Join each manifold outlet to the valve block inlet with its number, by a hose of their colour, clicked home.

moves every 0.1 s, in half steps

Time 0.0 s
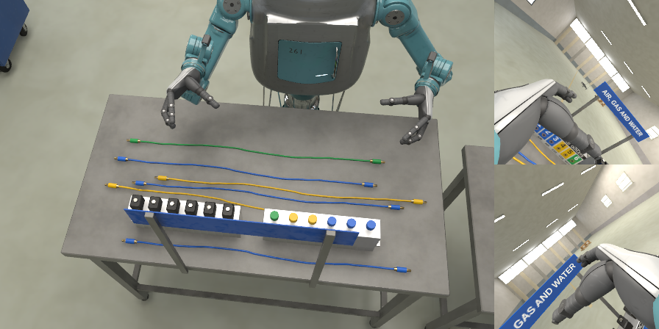C563 R461747407547502412412491453096t515488623i521606624m504606625e444819479 L591772415408499461462490592096t515512623i521394624m504394625e647826498

hold
B500495499
B500482496
B499466492
B498454488
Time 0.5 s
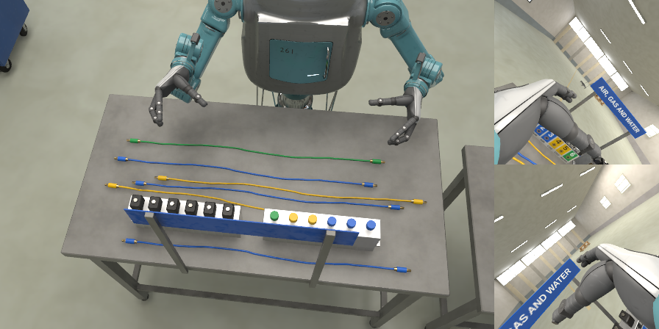C563 R449747409546502411412491454096t515488623i521606624m504606625e436819481 L579772415407499463463490592096t515512623i521394624m504394625e639826498

B498449487
B499452488
B499462491
B500478495
hold
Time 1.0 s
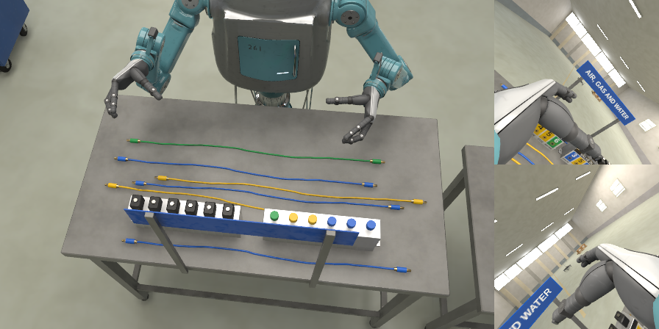C563 R423748415543501410410491457096t515488623i521606624m504606625e412819487 L554771416406499466466490594096t515512623i521394624m504394625e615826496

hold
hold
hold
hold
hold
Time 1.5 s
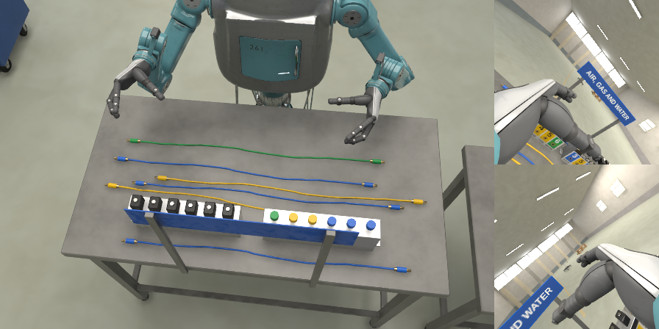C563 R425747414543502410410491457096t515488623i521606624m504606625e413819487 L556772416406499466466490594096t515512623i521394624m504394625e615826496

hold
hold
Li498500500m500513500
Li496500500m500539491
Li495500500m501556468
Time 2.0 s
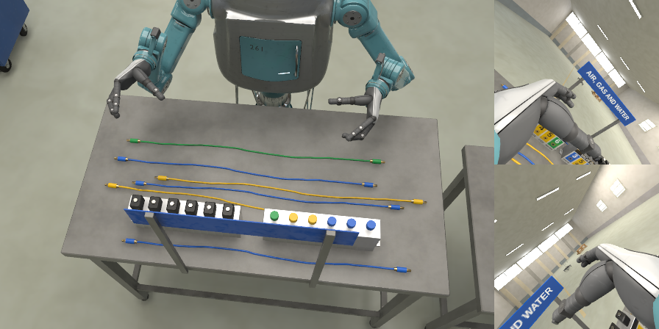C563 R425747414543502410410491457096t515488623i521606624m504606625e412819487 L556772416406499466466490594094t515512623i519395624m504411624e615826496

Lm502545454
Li498500500m502522461
hold
Lm500501493
hold
Lm500500499
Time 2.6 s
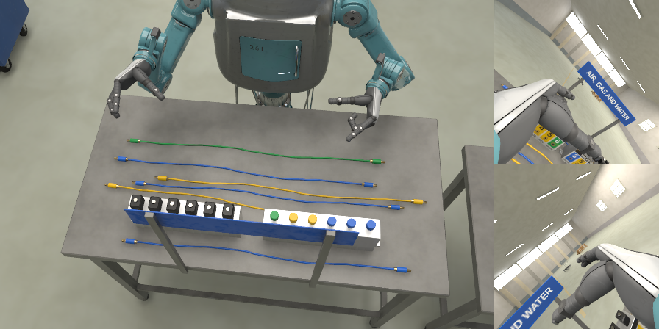C563 R425747414543502410410491457096t515488623i521606624m504606625e412819487 L556772416406499466466490594072t515512623i516395624m506456575e615826496

Ri498500500m500487500
Ri496500500m500461491
Ri495500500m501444468
Rm502455454
Ri498500500m502478461
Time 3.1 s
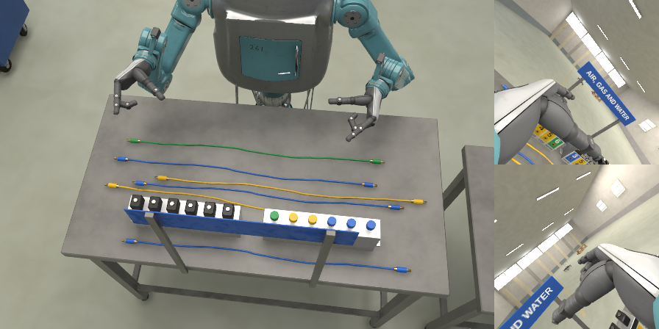C563 R425747414543502410410491457074t515488623i516605624m505549595e412819487 L556772416406499466466490594072t515512623i516394624m506456574e615826496

hold
Rm500499493
hold
R496506499503500503500t500504501i500496501m500500499 L503504497499500496500t500496501i500504501
R488520499507498510500t500510501i500490501 L507514491498504487500t500490501i500509501
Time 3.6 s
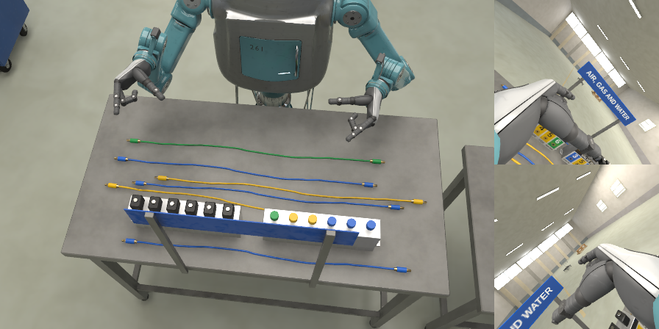C563 R425748414543503410410490457070t515489623i516604624m506544575e412819488 L556772416406500466466490594070t515511623i516396624m506456574e616826496

R482534499513496518500t500512501i500488501 L511524484496506476500t500489501i500512501
R476544497518496524500t500513500i500487500 L514532479494506469500t500487500i500513500
R474548497521496527500t500512500i500487500 L515534477493508465500t500488500i500513500
R474546497521496529500t500512500i500487500 L514534479492508462500t500488500i500513500
R476542495521494529500t500513500i500487500 L514530481492508464500t500487500i500513500
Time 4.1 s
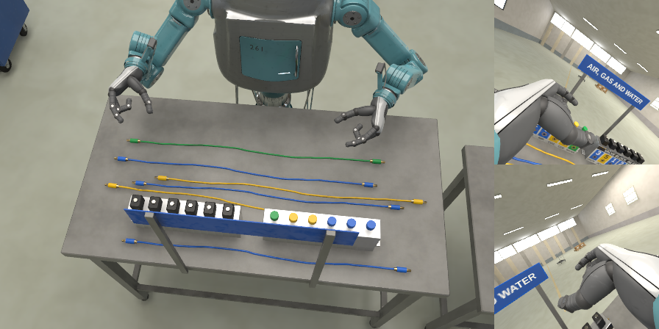C563 R419760414543526414415479451040t515508624i516583625m506544574e403818498 L559781411407525472472505596041t515492624i516417625m506456574e624818496

R476542495523494529500t500512500i500488500 L512530481493508465500t500488500i500512500
R476540495523496529500t500510500i500488500 L512528481494508463500t500490500i500511500
R478540496521496529500t500509500i500496500 L511528482494508463500t500491500i500504500
R480540496521496527500t500507500i500496500 L511530482493508465500t500493500i500504500
R480540496523496528500t501508498i501490498m500500499 L511530482493508465500t501493498i501510498m500500499
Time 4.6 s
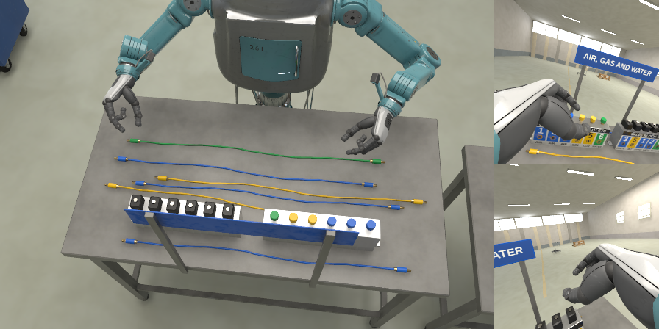C563 R413772413536554424425468442018t515524624i516570625m506544574e395812505 L563790406418552476484518597019t515477624i516430625m506457574e631809494

R479538494523496529500t500499500i499500500m499500500 L509528482493508465500t500501500i499500500m500499500
R479538494521494529500t500503499i500497499m499500500 L509528482492508462500t500495499i500504499m500500499
R480540496521494529500t501518495i502484495m500500498e477472516 L509528482492508462500t501480495i502517495m500500498
R480542496521496529500t500499500i500501500m501500500e478472512 L509528482493508465500t500501500i500499500m500500501
R481542494521496527500t499495502 L509530482493508465500t500506502i499493502m500500501
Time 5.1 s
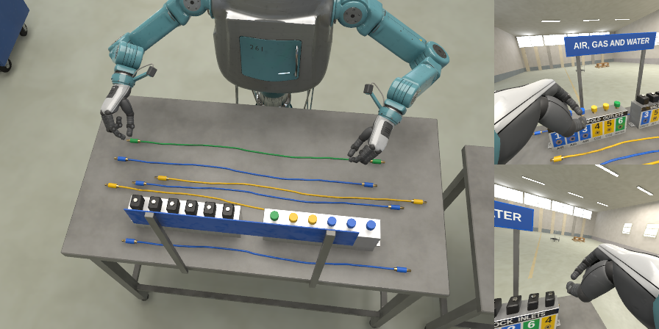C563 R407783412521576438437463432000t516536622i517557622m506544573e388805509 L566798401438575477499528596000t516464622i517443622m506456573e634802489

R481542494521496527500i498511503 L509532484494508463500t499511503
R481542494523494529500 L509530484494508463500
R481544494523494529500 L509532484493508465500
R481546494521496529500 L507532481492508464500
R483546495521496529500 L507534481492508464500
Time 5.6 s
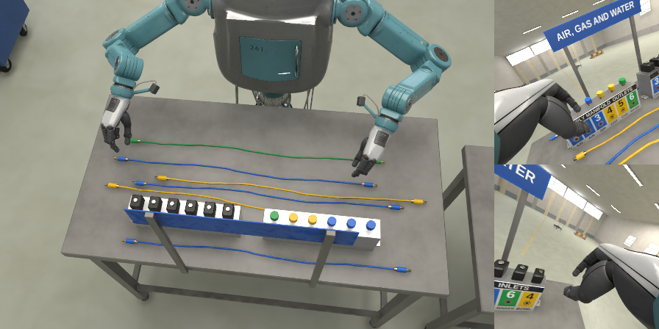C563 R401796411502590456450463422015t515526625i515568625m507544574e386801509 L569807396464590476517532593015t515474625i516432625m506456574e633799484

R483546495521496529500 L507534483493508465500
R481548494521494527500 L509536484493508465500
R481550494521494527500 L509536484494508463500
R481552494521496529500 L507536483494508463500
R483554493521496529500 L507536483492508464500
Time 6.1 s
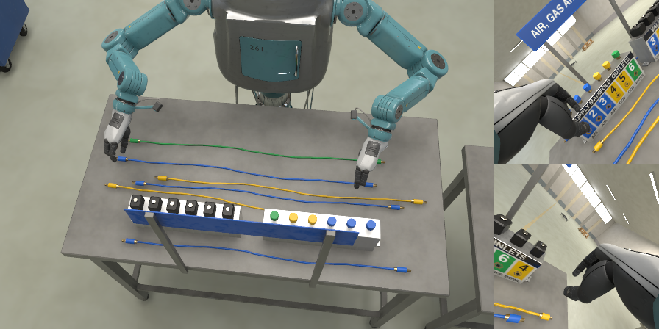C563 R395809411479594474463468413015t515526625i515568625m507544574e386800506 L572817392493596471534529589015t515475625i516432625m506456574e630800479

R481554493521496529500 L509538482492508464500
R481554494521494529500 L509540484493508465500
R481554494521494529500 L507538483493508465500
R483554495521496529500 L507538483494510463500
R483554495521496527500 L509540482494510463500
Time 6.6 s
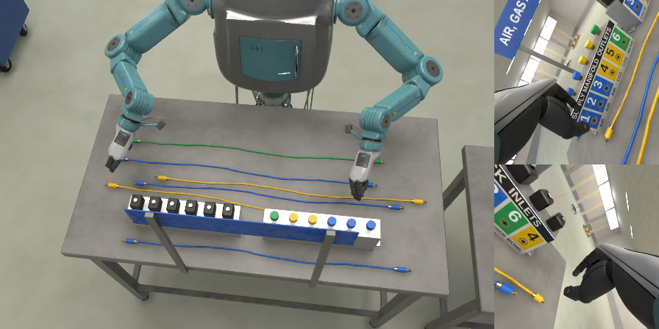C563 R389824410455589491474478406015t515526625i515568625m507544574e388802503 L576827387522591464550521584015t515475625i516432625m506456574e626803476

R481554494523496528500 L509540482492508464500
R478554496523496529500 L509540482492508464500
R478552496521494529500 L509540482493508465500
R476548495521494529500 L512540481493508465500
R474542495519496526500 L512538481493508467500
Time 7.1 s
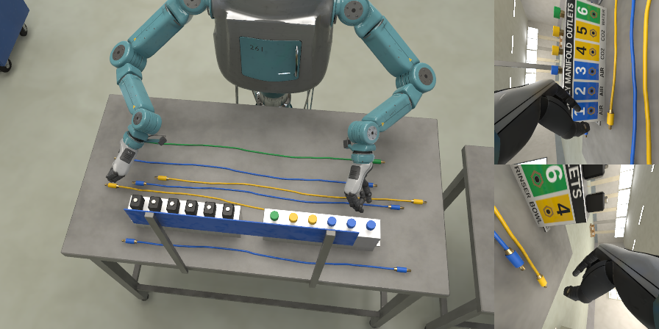C563 R382837409433574506483492402015t515526625i515568625m507544574e392805498 L579838381547576456561508579015t515475625i516432625m506456574e622807473

R477534493515496521500 L511530482494506471500
R482524497512496516500 L510522486495504480500
R488514499507498510500 L507512491497504489500
L503506497500502494500
L501502498
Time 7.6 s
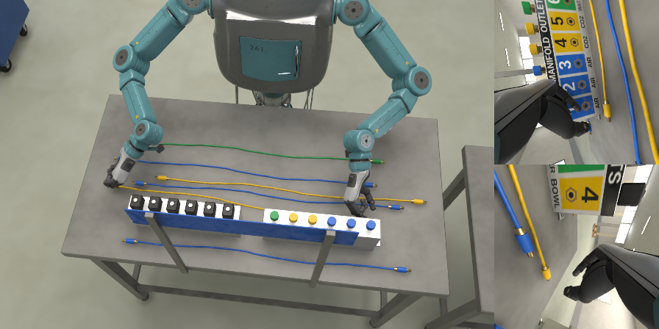C563 R378842409424564511485500401015t515526625i515568625m507544574e394807496 L582842378557566451565500576015t515475625i516432625m506456574e619809472

R500500500500500500500
hold
hold
hold
R502532499 L500532500498500499500
R505562497e513516498 L500562500
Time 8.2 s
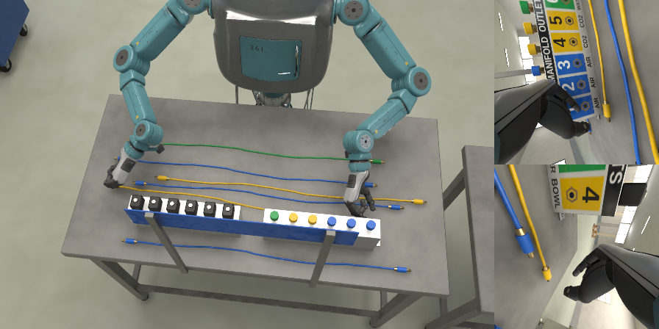C563 R378845408424564511485500401015t515526625i515568625m507544574e395808496 L582845378558565451565500576015t515475625i516432625m506456574e619810473

R504570499 L499570502499500498500
R502558501 L499558502
R502542501 L500542500
R500524500 L500526500
R500512500
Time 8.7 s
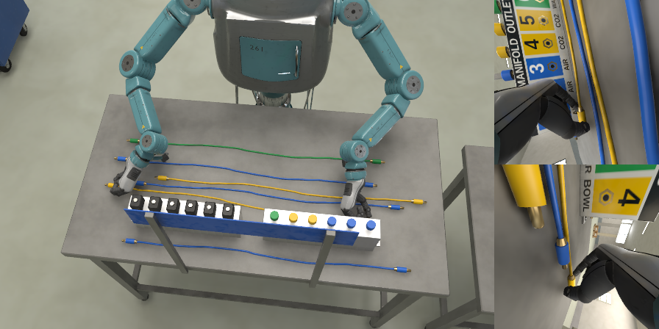C563 R378858408424564511485500401015t515526625i515568625m507544574e398812495 L582858378558564450565500576015t515475625i516432625m506456574e615815475

hold
hold
Rt501500500
Rt501505500i500497500 Lt501495500i500503500
Rt501507500i500495500 Lt501493500i500505500
Lt500493500i500505500
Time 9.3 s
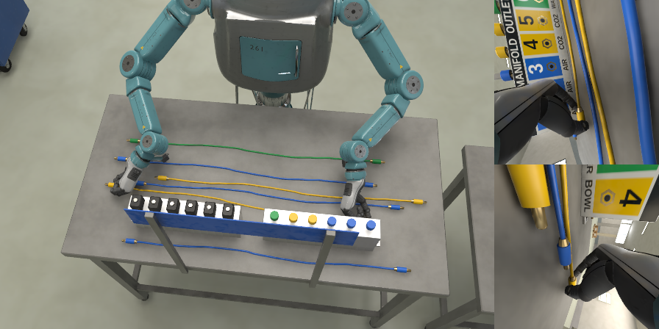C563 R378858408424564511485499401010t514530625i515566626m507544574e399812495 L582858378558564450565500576010t515470625i515435626m506456574e615815475

Rt501506500i501494500 Lt500494500i500506500
Rt501506500i501493500 Lt500494500i500506500
Rt501506500i501493500 Lt501491497i501510497m500500499
Rt501506499i501491499 Lt502482493i503518493m500500497
Rt501510497i502487496m500500499 Lt503479491i504521491
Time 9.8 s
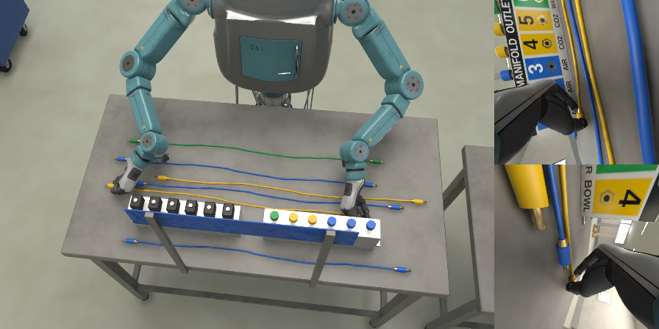C563 R378858408424564511485499401003t514535625i515562627m507544574e399812495 L582858378558564450565500576003t515466624i516440625m506456572e615815475

Rt503519492i504479491m500500497 L500502500t502486495i502513495m500500497
Rt504526488i506472487 Lt501490497i501508497m500500497
Ri505473488m500500497 Lt502487496i502511496m500500497
Rt503526489i505473488m500500497 Lt502484494i502514495m500500497
Rm500500497 Lt503482493i503516494m500500497
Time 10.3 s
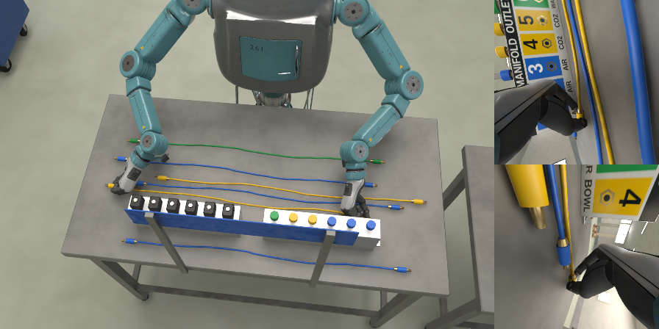C563 R378858408424564511485499401001t515537624i516561626m507544569e399812495 L582858378558564450565500576003t515466624i516440625m507456568e615815475

Rm500500497 Lt503480492i503519493m500500497
Lt503478491i504521491m500500497
Rm500500497 Lt503477491i504522491m500500497
hold
R501502502502498499500t503524490i504474489m500500497 L500500500t503478491i503521491m500499498
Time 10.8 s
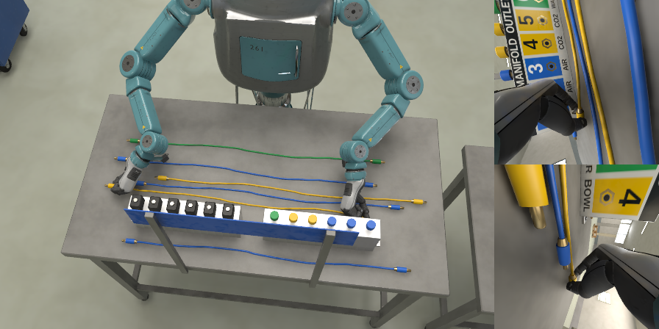C563 R378858408424564511485499401001t515537624i516561626m507544565e398812495 L582858378558564450565500576003t515465624i516440625m507456564e615815475

R505488506510494495500t503522491i504476490m500500497 L499486504507504498500t503483494i503517494
R508470509517488490500t503521492i503477491m500501498 L498470508516508496500t503485495i503514495
R511452513520484487500t502517494i502481493 L495456511521512493500t502489496i502511496
R515448519523482486500t502510497i502487496m500501499 L493454519523514492500t502494498i501506498
R527456531525478486500t502509497i502488496 L491458533523516492500t501493498
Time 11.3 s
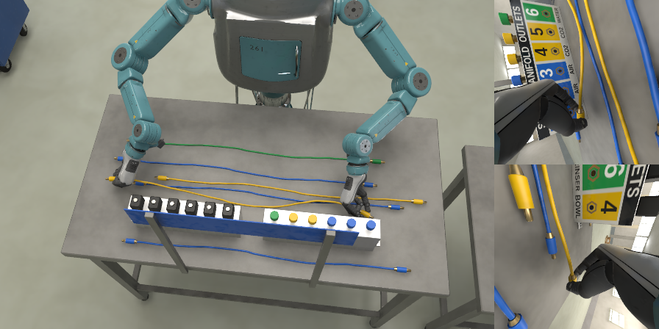C563 R381850411428569512497514401002t515536624i515561626m507545563e393806497 L581851381558568454571487570004t515466624i516440625m507455563e619809472

R537468544526474491500t502511497i502487496 L489466547523518492500t502491498i501508498
R544478558523474492500t501514495i502485495 L486476563521520492500t501492498i500506498
R550484566523474492500t502516495i503484495 L483482572519520491500t502491497i501508498
R555490570523472494500t502517494i503483494 L483488580517520490500t502489497i502510497e529472517
R561492570520470495500t502519493i503481493 L483492582515522490500t502488496i502511496
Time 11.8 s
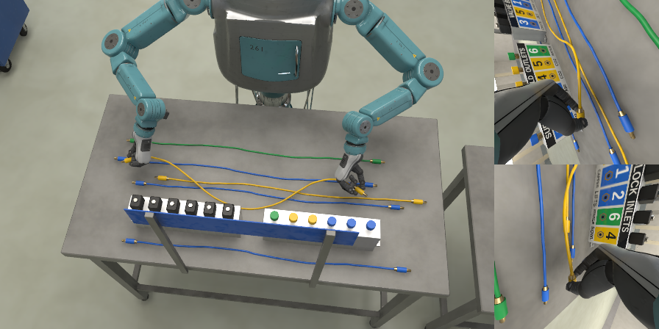C563 R395844428431572508526535410003t515536624i516561626m507545562e386799506 L577844400555571457581468550004t515466624i516439625m507455562e626801474

R569494565516470494500 L478494583515522492500t502486496i502513496
R576494555512468495500t502518494 L472496582514522494500t502485495i502514495
R582498542506466495500 L461496576509526496500
R585498529500466494500 L451496569504528499500t502485495i502515495
R589498517495466494500e506510493 L442496556501528504500t501487496i501512496
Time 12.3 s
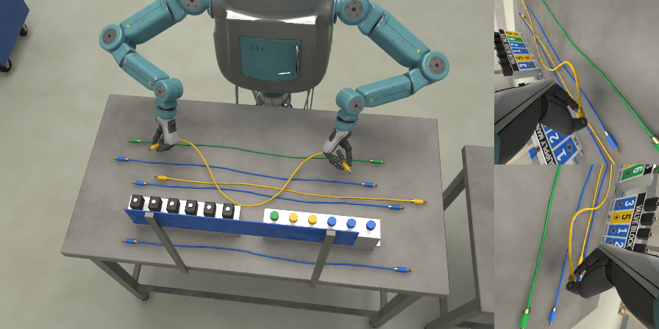C563 R416843438434574491553538425002t515536624i515561626m507545562e384797510 L567843420547573450588461527003t515466624i516439625m507455562e630798478

R591500508491466495500t501515495i503484494e510516488 L434498541497526510500t501489497i501511497
R591502503489466495500t501510497i502489496 L431500530492526512500t501494499i501506499
R589502503489466495500t501508497i502490497 L431500524490524514500t501494498
R589500503489466495500 L430500517490524514500
R589500503487466494500 L433502510492524514500
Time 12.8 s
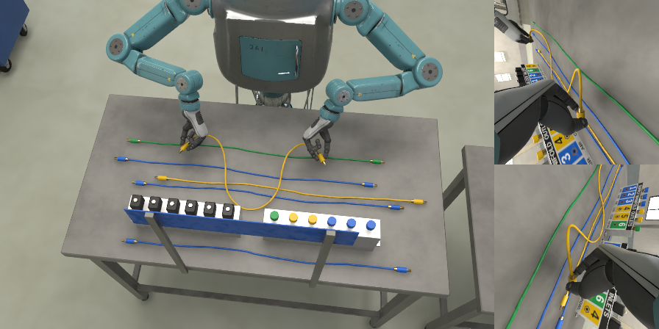C563 R441843438444575464576529442003t515535624i516561626m507545562e388804506 L548843427526572436596473508004t515466624i516439626m507455562e627803478

R586500498488468492500i501490497 L439504495492524514500
R582502490488468492500 L447504481491524516500
R574504475488466492500 L455506462491524516500
R562506459486468490500 L462508445491524516500t501493498i501508497
R545508436487470488500t501510497 L470510429493522517500
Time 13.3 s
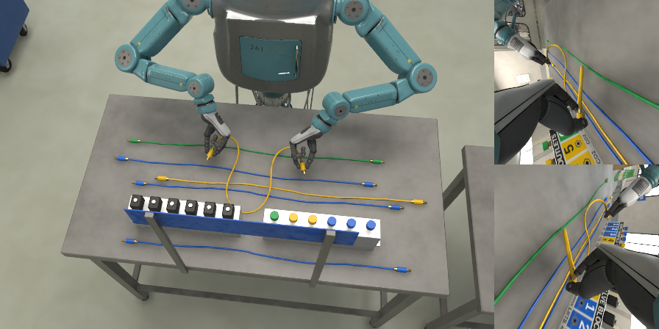C563 R461844431464572441592517464003t515535624i515561626m507545562e394810502 L534844417500569428598487488004t515466624i516439625m507455562e623806475

R532510418485472485500t501512497i502488497 L477510421495520517500t501491497i501509497
R521510406485472485500t501514496i502486496 L482510418496518515500t501489497i501510497
R514512400487474486500t501515495i502485495 L484510416494516515500t501487496i502511497
R507514396489478487500t502517495i503483494 L485512415494514513500t501489497i501509497
R504514399491482489500t502519494i503481493 L486512417495512509500t501490498i501507498
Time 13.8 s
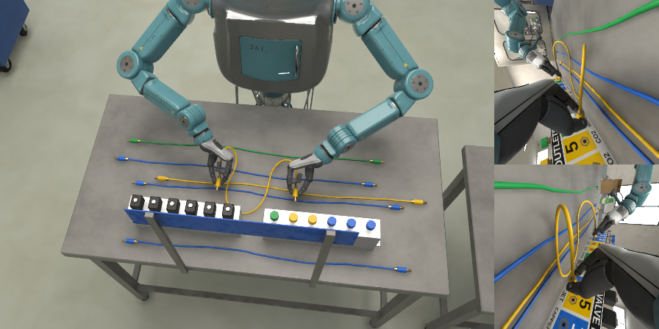C563 R467847404487568428599503485003t514535625i516560626m507545562e398808493 L528847395481565426596499474004t514466624i516440625m507455562e618802465

R498512414494488492500i503482493 L491510429498508506500t502489497i501509497
R494510434497494497500t503518493 L497508447499504502500t502490497i501507498
R495508459 L498506470t502492497i501506498
R497504480500498500500t503516495i503485495 L498504485t502493498i501505499
R498502493t502511497i501490497
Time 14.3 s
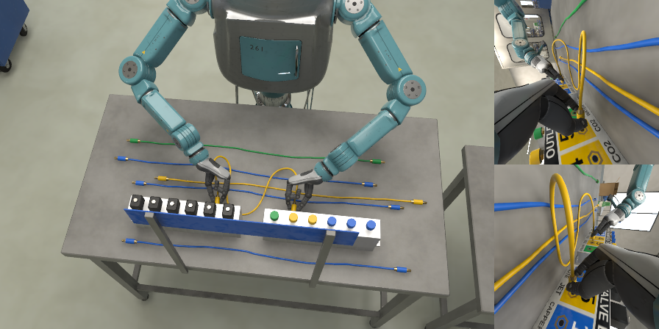C563 R466849392492566426599500490003t514535625i516560626m507545562e402804483 L527849385478564426596500471004t515466624i516439625m507455562e611801459

R499500498t502509498i501492498
Rt502510497
hold
hold
hold
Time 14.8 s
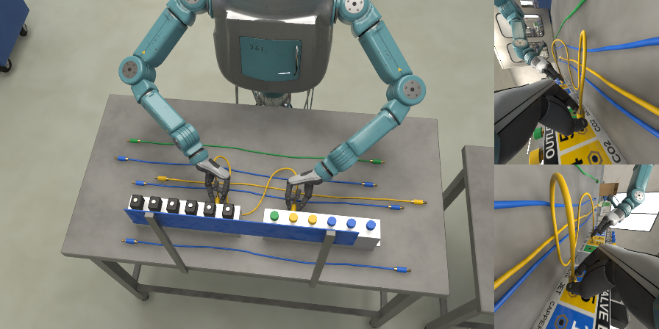C563 R466849392492566426599500490003t514535625i515561626m507545562e402804483 L527849385478564426596500471004t515466624i516439625m507455562e611801459

R496498499
R495496496 L501500498
R496496493 L500502494
R498498491 L499502487
R499500489 L501502484
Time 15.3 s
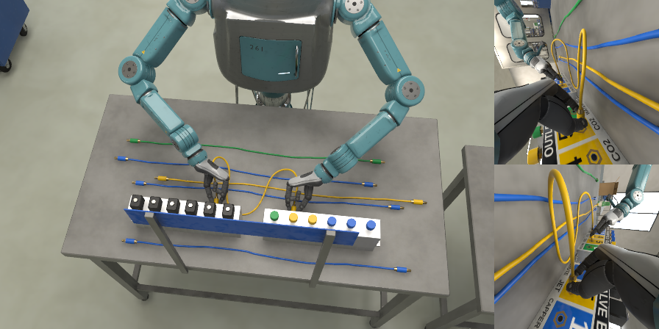C563 R465848390492566426599500490003t514535625i515561626m507545562e402803483 L527849383478564426596500471004t515466624i516439625m507455562e610801458

R498500487 L500500485
L498500491
hold
Rt503510497i502490497
Lt501492498i501507498
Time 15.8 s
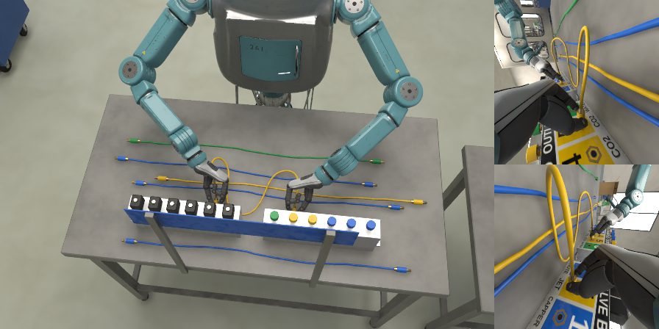C563 R465848389492566426599500490003t515535625i516561626m507545562e402803481 L527849382478564426596500471004t516466624i516439625m507455562e609802458

Lt501491497i501508497
Rt502510497i501491497 Lt501489497i501510497
R501500498498500499500t502511497i501490497m500500501 Lt501486496i501512496
R501504496492504500500t502516495i501485495 L497498495504498499500t501485495i502513495
R504508493483508501500t502518494i502483494 L497496489511494497500t502481493i503518493e488482482
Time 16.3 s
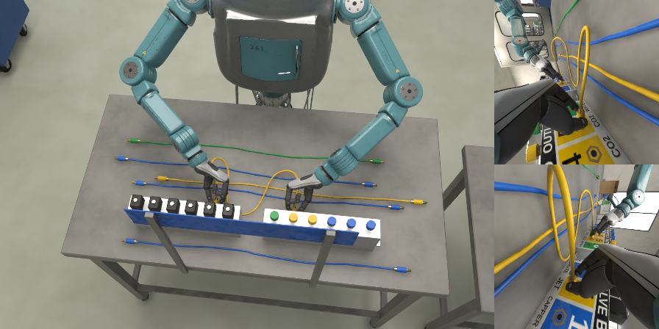C563 R465848389491563423599500488003t515535625i515560626m507545563e403804482 L527849381479566428596500472003t516465624i516440625m507455562e609801457

R502508486485504502500t503521492i504480492 L497496480511496497500t502477491i504522491
R496502478491498502500t503525490i504477490 L499494473507502498500t502474489i504525489
R493498473496492501500t503528488i504474488 L501496469502506499500t502471487i505528487
R495500476500490500500t503531486i501471486 L502496471500508500500t502468485i505531485
R495500474500492500500t502534483i499468483e498458470 L501496469498508501500t500469485i503531484
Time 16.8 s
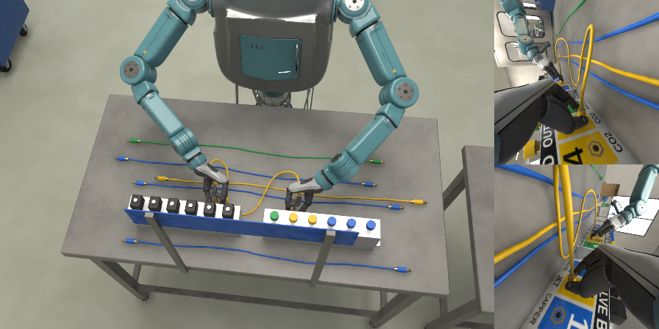C563 R465849386494560420600500493002t517536625i517559626m507545563e403803481 L527848379477570432595500468001t519463623i517439625m507455562e605800454

R492498469498494499500t503535483i504467483e500458471 L502498465498508501500t501469485
R488498469498496499500t502534483i506467482e502468478 L503500468
R491502473 L503502470
L501504475498500499500
R492500477
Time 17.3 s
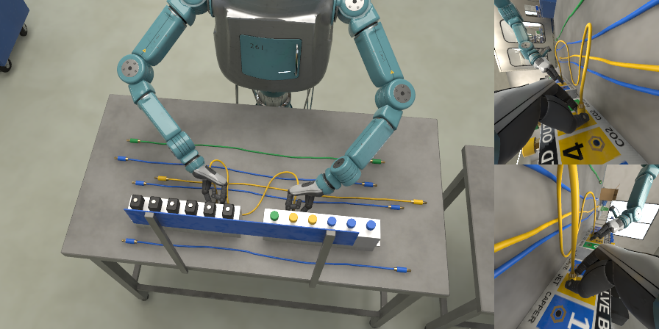C563 R465849385497560420600500496001t518537624i516560626m507545563e403797477 L527848377474570433593500464000t523461623i516438625m507455562e602801453

hold
hold
R498500491 L502502492
R501500504 L501500504
R502500507498500499500 L500500506
R502498507 L502500507
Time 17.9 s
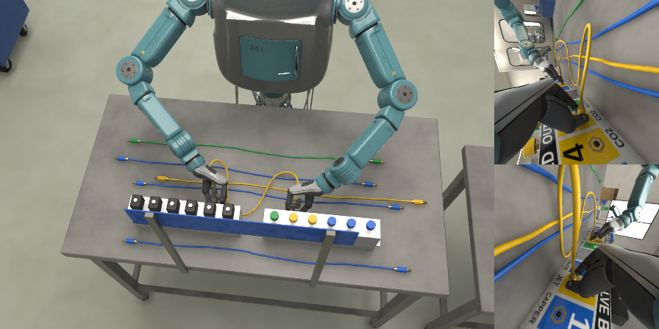C563 R465849385496559419600500496001t517537624i515560626m507545563e402798479 L527848377475569432593500464000t522461623i515439625m507455562e604800454

Rt502527488i505472487m500500499 Lt497477490i505527488
hold
Rt503531486i506468485 Lt498474487i506530486
Rt503534483i506466482 Lt499471485i506532484
R499498502
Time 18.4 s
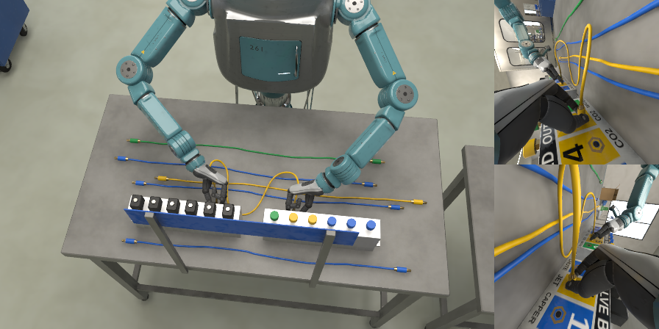C563 R465849386497559419600500496002t517536624i516560626m507545562e402798479 L527848377475569432594500465000t522462623i515439625m507455562e604800454

hold
hold
R501498502 L500500506
R499498502
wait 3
Rt504532484i507467484 Lt500472486i506531485
Rt502516494i503483494 Lt500486495i503516495
Rt500499500i501500500 Lt500501500i500499500
Ri500501500
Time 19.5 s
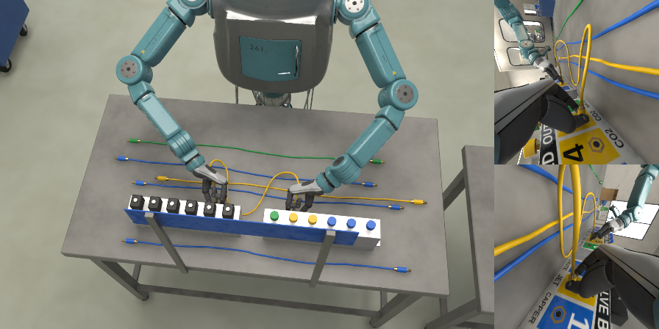C563 R465849386497559419600500496003t517535624i516561626m507545562e402798479 L527848378475569432594500465002t522463624i515438626m507455562e604800454

Rt500499500i500501500 Lt500501500i500499500
Rt500499500i499501500 Lt500501500i500499500
Rt500497499i500502499 Lt500502500i500497500
Rt499491500i499507499m500500502 Lt497508500i500494499m500500502
Rt499492500i500506499m500498507 Lt495508501i500496500m500501507
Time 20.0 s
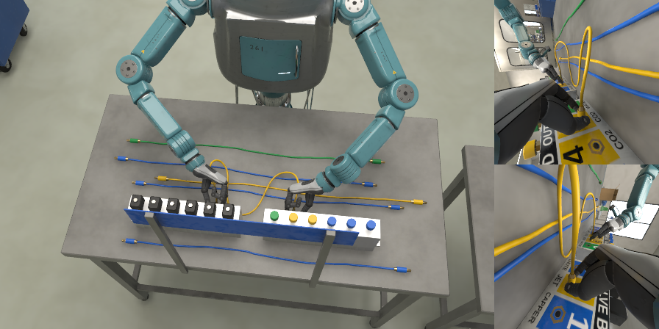C563 R465848386497559419600500496010t517531624i515565625m507545563e401798479 L527848378475569432594500465008t521467624i515433625m507455563e605800454

Rt499495500i500502500m499499506 Li500499500m500501508
Rt499499500m499500506 Lt497503500m500501508
R499484504499504498500m500500506 L504490501501494504500t497502500
R495456509495510494500 L510474503502486513500t497502500
R487432515491514493500 L516464509503480518500t497502500m499500502
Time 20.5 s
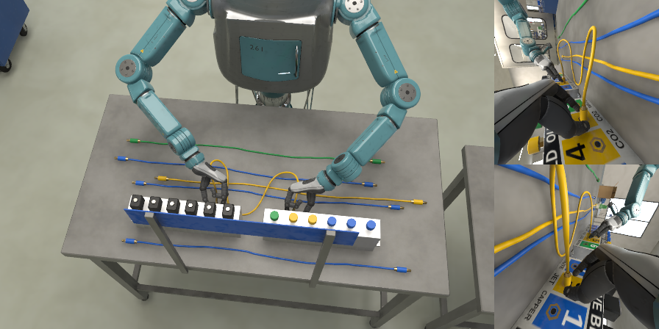C563 R464844387495558419600498493015t515526624i515568625m507544573e400800482 L528846378475569432595504469014t516473624i515432625m507457573e607800455

R479416517488520492500 L521460512505474520500
R470420518488524490500 L525466513503470520500t500500501m500500501
R460438522490528493500 L530474517499468518500t501499500
R453460526489530495500 L529482521498468516500
R450474529491532495500 L528488525500470515500e527540551
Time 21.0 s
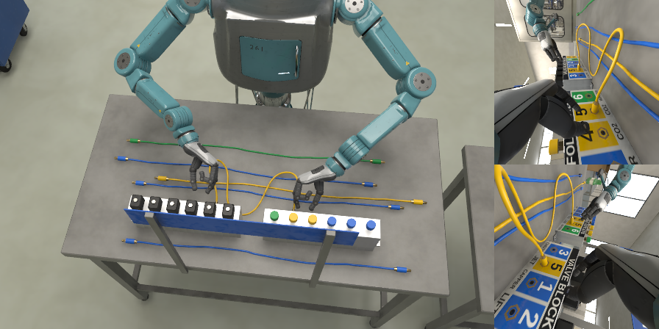C563 R455826392480550416595490471015t515526624i515568625m507544574e396807494 L535838382483566427598520496014t515473624i515432625m506457574e619797463

R448484529493532496500 L533492522499468512500
R446490530492534498500 L540494520497464510500
R443494532492534498500 L540494520495464509500
R443496533492534498500 L540494522495462509500
R443498533492534498500 L541496522495462509500
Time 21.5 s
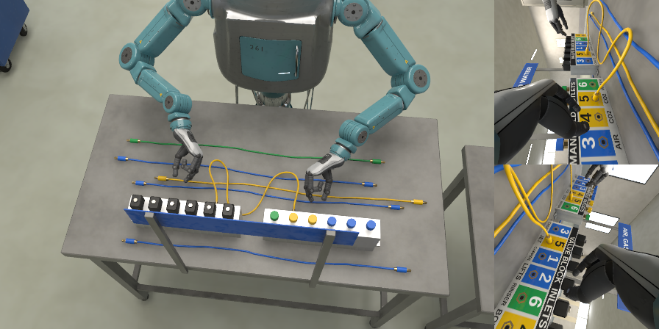C563 R439823401457546422582484445015t515526624i515568625m507544574e396815507 L545836388500564423592530525014t515473624i515432625m507457574e620814480

R443498532495534496500 L542496520498462508500
R443498532497536497500 L542498520498462506500
R443498532499536498500 L540498522499462504500
R443498532499536498500 L540500522500462500500
R444500530501534498500 L538500519502462499500
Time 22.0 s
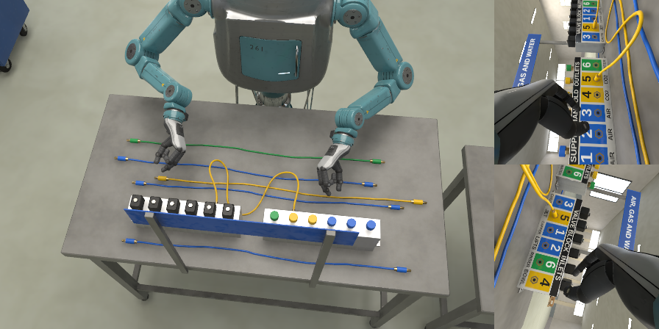C563 R423822411436545438560480423015t515526624i515568625m507544574e398820516 L558835394524563426576535554014t515473624i515432625m507457574e613827494

R444502528505534497500 L536500519503462497500
R444502528507534496500 L536500519504462495500
R444502528507534496500 L536502519506462493500
R444502528507534496500 L534504518508462494500
R444504528509534496500 L535504516509464492500
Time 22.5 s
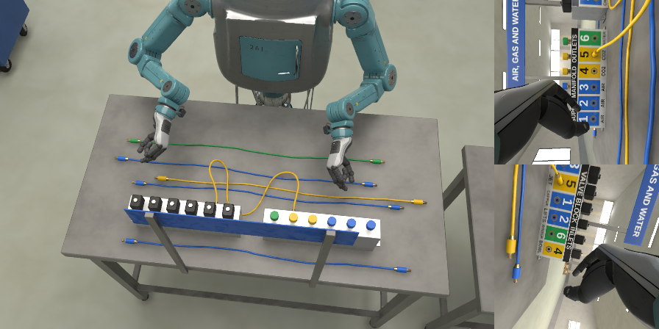C563 R407823419422551463533483407015t515526624i515568625m507544574e399822518 L569836400549565442554529579014t515473624i515432625m507457574e602835498

R444506528510534495500 L535504516509464492500
R445512526510534495500 L537506517511464491500
R442520527510534495500 L537506517513464491500
R440532528512530493500 L537510515515466492500
R442554527513526489500 L539518515519468493500
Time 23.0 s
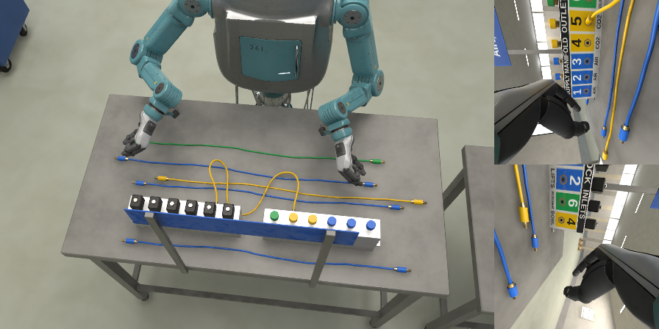C563 R392828428419558493502491400015t515526624i515568625m507544574e401823517 L580837405569565469527516595014t515473624i515432625m507457574e593838496

R447564524512522489500 L537520515521474493500
R459560519509516490500 L530520513519480493500
R473546513509510492500 L523516509516486496500
R486528506506506495500 L513510506511492499500
R493514502 L506506502
